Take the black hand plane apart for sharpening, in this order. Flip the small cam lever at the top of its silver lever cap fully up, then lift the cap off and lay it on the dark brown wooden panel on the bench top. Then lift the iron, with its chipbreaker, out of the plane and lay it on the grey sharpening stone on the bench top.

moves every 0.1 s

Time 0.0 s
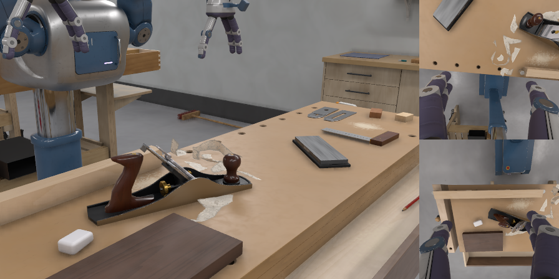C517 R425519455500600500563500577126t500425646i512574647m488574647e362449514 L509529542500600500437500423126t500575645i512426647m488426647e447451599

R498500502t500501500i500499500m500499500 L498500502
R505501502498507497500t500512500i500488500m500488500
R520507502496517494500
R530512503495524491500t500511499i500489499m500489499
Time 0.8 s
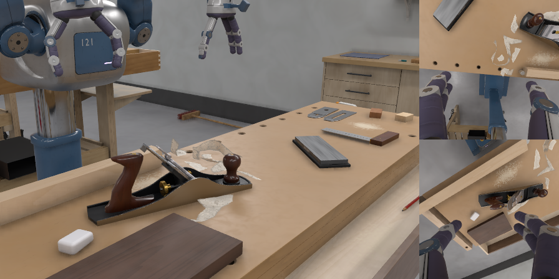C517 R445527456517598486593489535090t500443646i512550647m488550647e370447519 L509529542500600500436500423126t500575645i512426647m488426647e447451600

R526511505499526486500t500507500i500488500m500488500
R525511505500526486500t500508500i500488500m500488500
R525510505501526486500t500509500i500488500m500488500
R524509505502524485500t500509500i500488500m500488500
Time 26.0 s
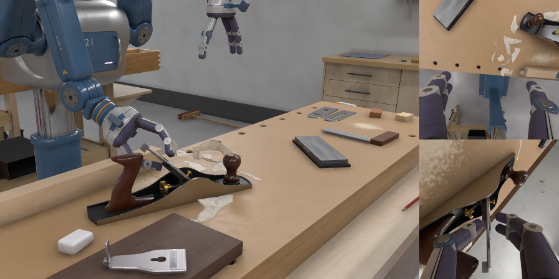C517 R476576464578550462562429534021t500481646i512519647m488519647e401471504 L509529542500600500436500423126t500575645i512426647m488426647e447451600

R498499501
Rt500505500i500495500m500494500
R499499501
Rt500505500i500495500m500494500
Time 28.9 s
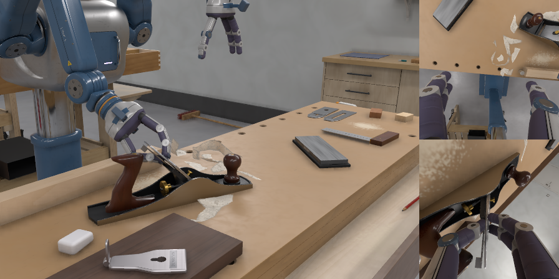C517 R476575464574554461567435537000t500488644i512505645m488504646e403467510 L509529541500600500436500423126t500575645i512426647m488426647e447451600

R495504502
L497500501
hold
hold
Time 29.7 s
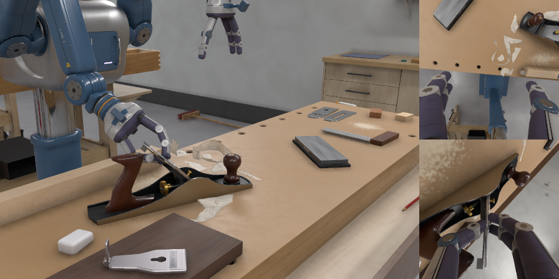C517 R476575464575553461566434537000t500489643i512506646m488505646e402468508 L509529542500600500436500423126t500575645i512426647m488426647e447451600

Rt500519490i500486492m500483491
Ri500486493
Rt500521489i500484492m500482490
R498498501499500500500t500525486i500481490m500479488
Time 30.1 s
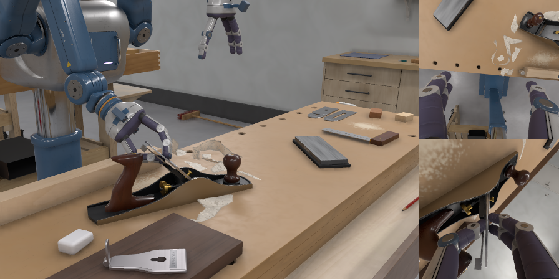C517 R477575464575554461566434536000t500489644i512506645m488505646e402468508 L509529542500600500436500423126t500575645i512426647m488426647e447451600

R500497502498500502500t500528483i500478488m500476486
R501495503498500503500
R502493504497501504500
R503493504497501505500
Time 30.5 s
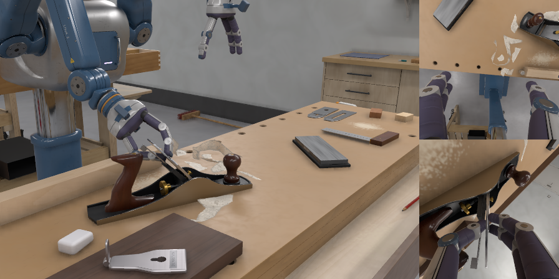C517 R477574464573555460568437538000t500489643i512506645m488505646e404467511 L509529542500600500436500423126t500575645i512426647m488426647e447451600

R503493504497500505500
R502494504497500504500
R502494504497500504500
R503494504497500505500
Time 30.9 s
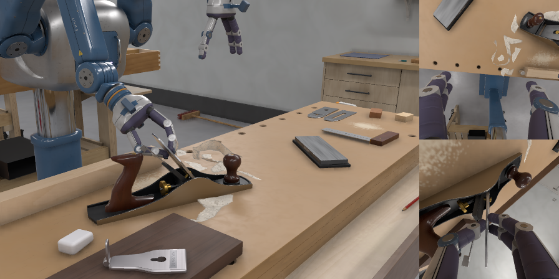C517 R479572465569559458573444540000t500489644i512505645m488504646e407465518 L509529542500600500436500423126t500575645i512426647m488426647e447451600

R504492504496500505500
R497498502500500498500 L498500504
Ri500480489m500478487
hold
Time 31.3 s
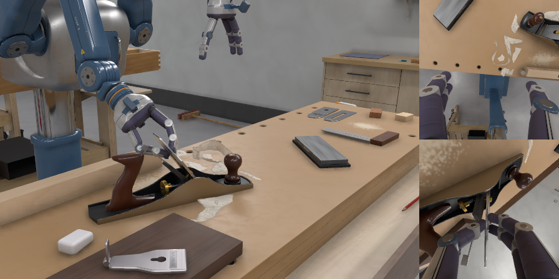C517 R479572465569559457573445540000t500488644i512505645m488504646e407464518 L509529542500600500436500423126t500575645i512426647m488426647e447451600

L496498501
hold
hold
R495501501502500497500
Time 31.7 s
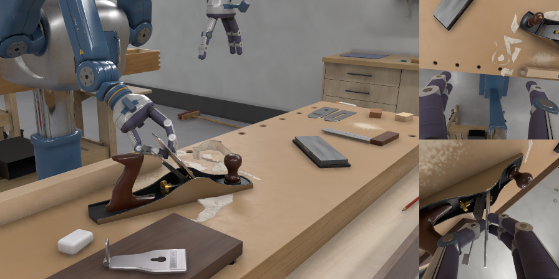C517 R479572465569559457573445540000t500488644i512505645m488504646e407464518 L509529542500600500436500423126t500575645i512426647m488426647e447451600

R492503500504500494500
R489505499504500492500
R490505500504500492500
R492503501
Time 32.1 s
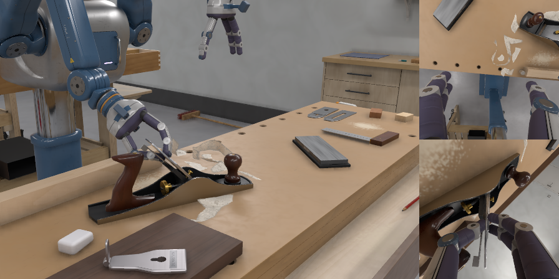C517 R477574465574554460567436537000t500488644i512505645m488504646e403467510 L509529542500600500436500423126t500575645i512426647m488426647e447451600

hold
hold
hold
hold
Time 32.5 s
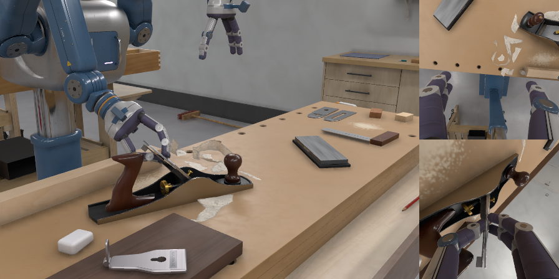C517 R476574465575554461566435537000t500488644i512505645m488504646e402468509 L509529542500600500436500423126t500575645i512426647m488426647e447451600

hold
R497499501
hold
hold
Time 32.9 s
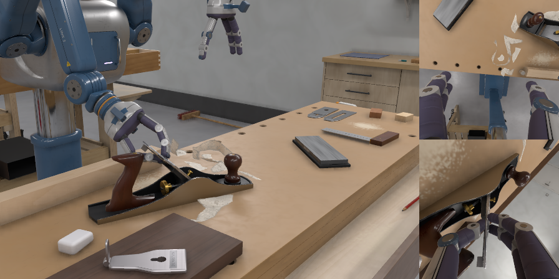C517 R476575465575553461566435537000t500488644i512505645m488504646e402468508 L509529542500600500436500423126t500575645i512426647m488426647e447451600

R497498501
hold
hold
R498497502
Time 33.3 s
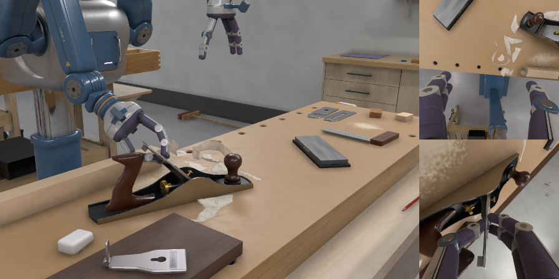C517 R476575465575553461566434537000t500488644i512505645m488504646e402468508 L509529542500600500436500423126t500575645i512426647m488426647e447451600

R500496503499500502500
R501494504498500504500
R502493505497500505500
R502493505497500505500
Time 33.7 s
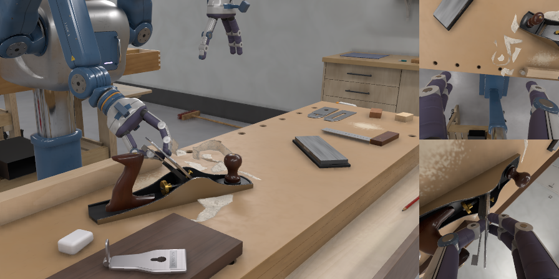C517 R477573465572556459569439538000t500488644i512505645m488504646e404466512 L509529542500600500436500423126t500575645i512426647m488426647e447451600

R502494505497500505500
R503494504497500505500
R503494504497500505500
R503494504497500505500
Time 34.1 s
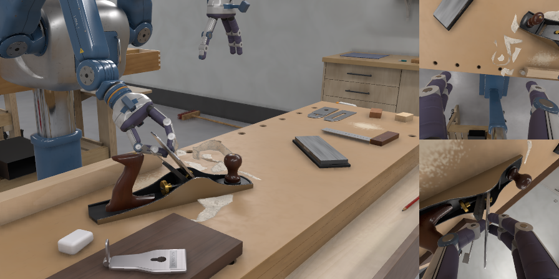C517 R479572466568560457574446541000t500488644i512505645m488504646e407464519 L509529542500600500436500423126t500575645i512426647m488426647e447451600

R503494505497500505500
R503494505497500505500
R502494505497500505500
R503494505497499505500
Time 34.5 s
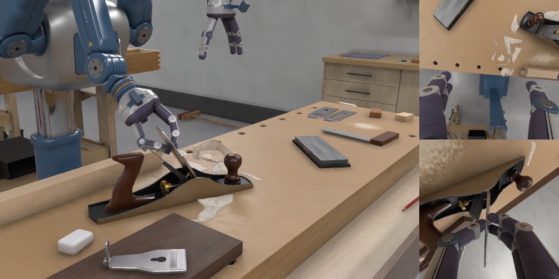C517 R480570467563563454577453543000t500488644i512505645m488504646e410463526 L509529542500600500436500423126t500575645i512426647m488426647e447451600

R502495504498500504500t500529482
hold
R499497503499500501500
hold
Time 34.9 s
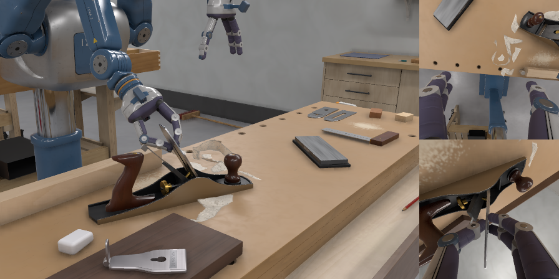C517 R481570468561564453579456543000t500489644i512506646m488504646e412462529 L509529542500600500436500423126t500575645i512426647m488426647e447451600

R498498502
R499495503 L496501502500498502500t500491500i500510500m500510500
R501489504 L492507504499493507500t500488500i500512500m500512500
R502479503501500497500 L490512506498489511500t500489500i500511500m500511500
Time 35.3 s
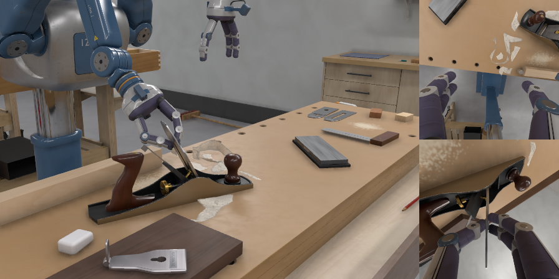C517 R482567468561564453579456543000t500489644i512506646m488504646e412462531 L508531542494600499442496419113t500566646i512436647m488436647e448451600

R499467499504500491500 L489513507498487514500t500491499i500511499m500511499
R498457497505498486500t500527483i500478487m500476485 L488512507499487514500t500493500i500511500m500511500
R501457501503493485500 L485511507500487514500t500494500i500511500m500511500
R510464507500488486500 L485510506500488514500t500494500i500512500m500512500
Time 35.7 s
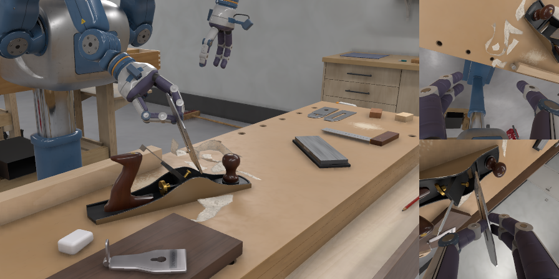C517 R484552468574554461567441545000t500490642i512506646m488506647e401455527 L503537545475597496460486410092t500557646i512448647m488448647e456452602

R519470512497485488500 L489510505500488514500t500493500i500512500m500512500
R523475516495483490500t500525486m500474484 L492510505500487514500t500493500i500512500m500512500
R523478520494482491500 L491510506501487515500t500492500i500512500m500512500
R518480523495482492500 L489508506501487515500t500491500i500512500m500512500
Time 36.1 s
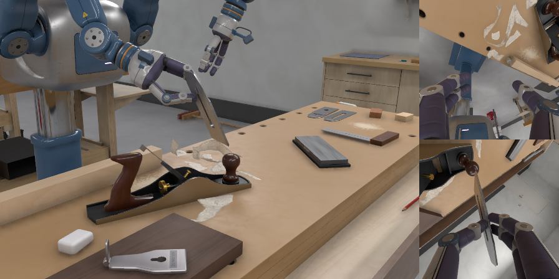C517 R494543474588541477546437563000t500490643i512506646m488506647e399455525 L500541546456589491481480404070t500549646i512462647m488462647e463454604

R515482526495481493500 L488506505502488514500t500491500i500512500m500512500
R513485528495481494500 L489505505502488514500t500491500i500510500m500510500
R512488530495481495500 L491505505502488514500t500491500i500505500m500505500
R511490531496481495500 L492505505502488514500t500488500i500504500m500504500
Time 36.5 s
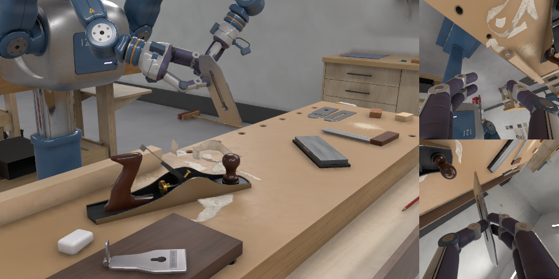C517 R500537485594534498523440576000t500490643i512506646m488506647e400455525 L496544547441579484502482402049t500538646i512472647m488472647e470457606

R508491533497479496500 L491504504503488515500t500488500
R504492532497480496500 L492503504503489515500t500498499i500504499m500504499
R500493533498479497500 L492502504503489515500t500490497i500510497m500510497
R498495533498480498500 L493502504503489515500t500497499i500502499m500502499
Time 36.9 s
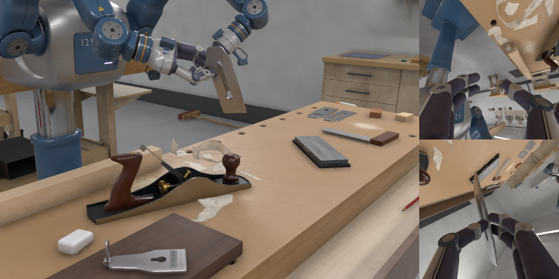C517 R502535498592531524498442582000t500490643i512506646m488506647e402457525 L493545548429567477521489403033t500529644i512478645m488478645e477460608

R495497534499479499500 L493502505504489515500t500489498i500505499m500505499
R493498533499480500500 L495501505504489516500t500500502i500495502m500495502
R490500531499480501500 L496501504504490516500t500501501
R487501530499480502500 L496501504504490515500
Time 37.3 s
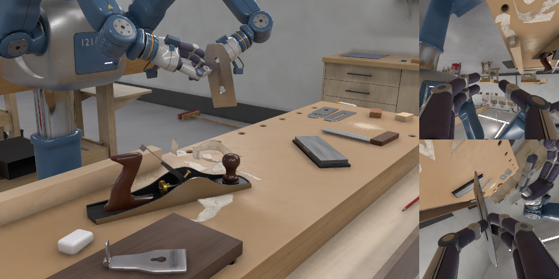C517 R500535512582532548476444579000t500490643i512506646m488506647e404458525 L492546549419551470536502407033t500526645i512476647m488476647e484464611

R484502529500479503500 L496500505504490515500
R481502527500480503500t500524486i500477486m500473483 L497499505504490516500i500499500m500499500
R479503525500481504500 L498500505504490516500
R477505523500481505500 L499500505504490516500
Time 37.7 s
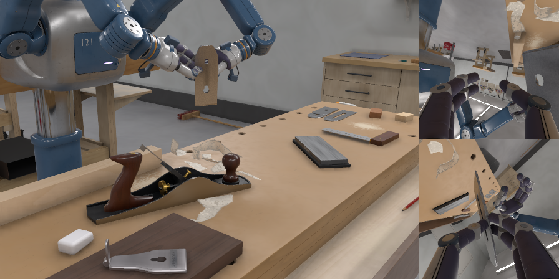C517 R492537522564537568459442570000t500490643i512506646m488506647e405459525 L491546550415534461547517413035t500527645i512474647m488474647e490469614

R476505520500481506500 L499499505504491516500
R474505518499481507500 L500499504504491516500
R472504515499481508500 L500499504504491517500
R471504513499482509500 L500499504504491517500
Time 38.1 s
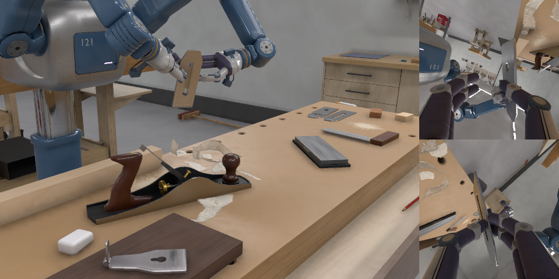C517 R481540529539544581449438559000t500490643i512506646m488505647e407460525 L491545551414517452551533421035t500527645i512474647m488474647e495473617

R471505510499482510500 L499499503504492517500
R470505508499483511500 L497499501504492516500
R469504505499484511500 L492499497504493513500
R473502503499486509500 L487499493503495510500
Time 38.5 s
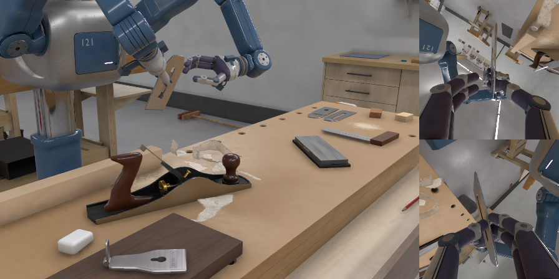C517 R469542532512549586446430548000t500490643i512506646m488506647e409461525 L490545550417502444550549429035t500527645i512474647m488474647e498477618

R484500502499492505500 L482499490
R493498501500497502500 L483500491
L489500495
R499498502
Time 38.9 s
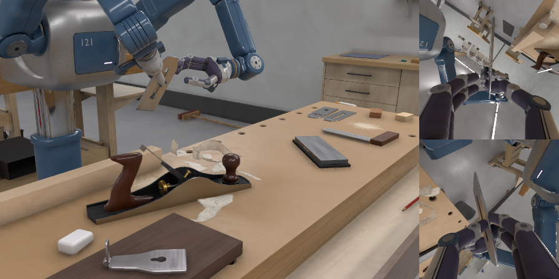C517 R466543531507550586446429545000t500490643i512506646m488505647e410462525 L485545546418501443550550429035t500527645i512474647m488474647e496476613

hold
hold
hold
hold
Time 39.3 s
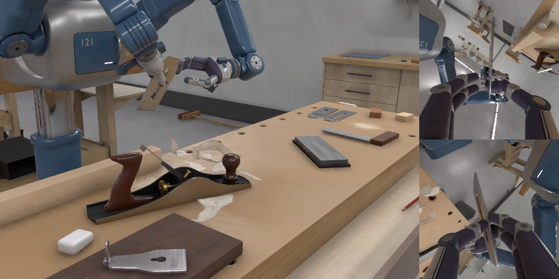C517 R467543532507550586446429545000t500490643i512506646m488505647e410462525 L485545546418501443550550429035t500527645i512474647m488474647e496476613

L497498502
R499498502 L497497503
L498498503
Rt500524487m500472482
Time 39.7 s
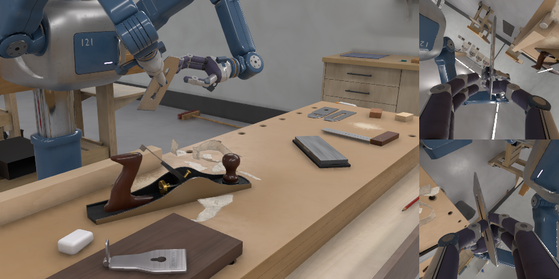C517 R467543532507550586446429545000t500490643i512506646m488505647e410462526 L485545547418501443550550429035t500527645i512474647m488474647e495476614

R498498502
Lt500498500i500503500m500503500
L494503498498499503500t500496500i500505500m500505500
L487507493495499507500t500496500i500505500m500505500
L483507490495499507500t500496500i500505500m500505500
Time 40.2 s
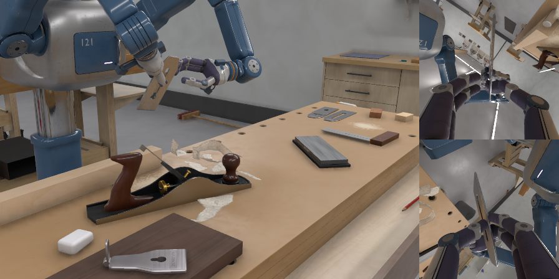C517 R467543532507550586446429546000t500490643i512506646m488505647e410462526 L482546545418495442548550428029t500524645i512478647m488478647e495478610

L483503490497499504500t500499500i500502500m500502500
L484500491t500493498i500506498m500506498
L484498493t500499500i500501500m500501500
L489497496t500494498i500506498m500506498
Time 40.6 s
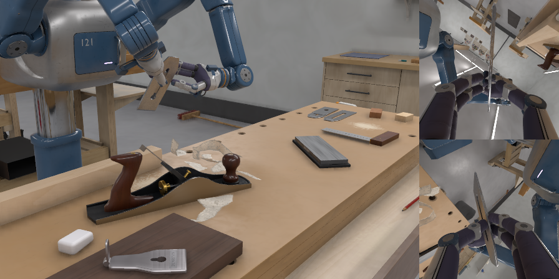C517 R467543532507550586446429545000t500490643i512506646m488505647e410462526 L476547541419491442546550427019t500519644i512482646m488482646e492479603

L494498499t500501501i500500501m500500501
Li500499500m500499500
Li500497501m500497501
hold
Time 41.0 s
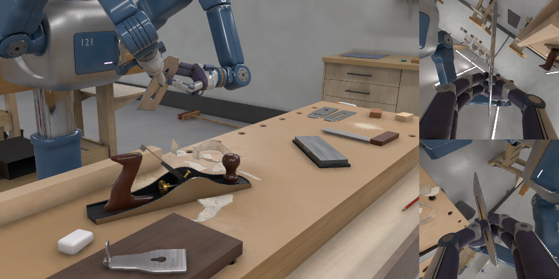C517 R467543532507550586446429545000t500490643i512506646m488505647e410462526 L475547540419490442546550427020t500520645i512482646m488482646e491479602

R498498502
Lt500496500i500504500m500504500
hold
L499499501t500496500i500505500m500505500
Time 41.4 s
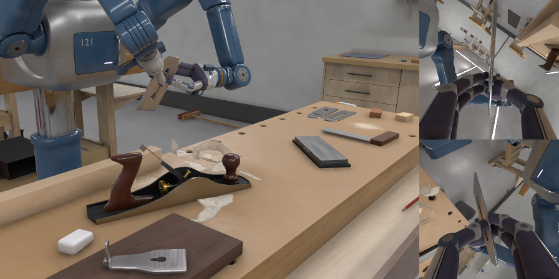C517 R467543532507550586446429545000t500490643i512506646m488505647e410462526 L475547540419491442546550427015t500517645i512484646m488484646e491479602

Lt500496500i500505500m500505500
Lt500496500i500505500m500505500
Rt500523488i500476485m500472481 Lt500496500i500505500m500505500
Lt500496500i500505500m500505500
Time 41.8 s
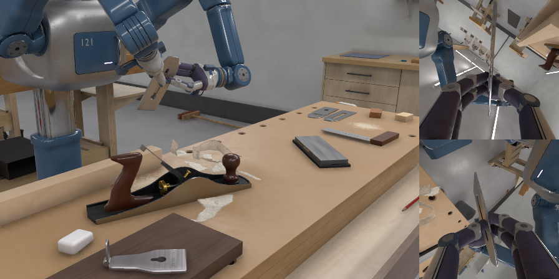C517 R467543532507550586446429545000t500490643i512506646m488505647e410462526 L475547540419491442546550427006t500513645i512490647m488490647e491479602

Lt500496500i500505500m500505500
Lt500501500i500505500m500505500
Lt500498499i500502499m500502499
Lt500485493i500511495m500511495
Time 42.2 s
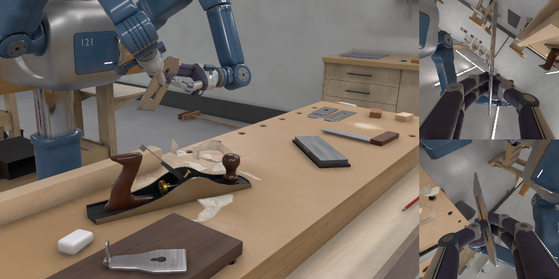C517 R467543532507550586446429545000t500490643i512506646m488505647e410462526 L475547540419491442546550427003t500513645i512493647m488493647e491479602

Lt500473485i500518490m500518490
Lt500469480i500523487m500523487
hold
Li500524486m500524486
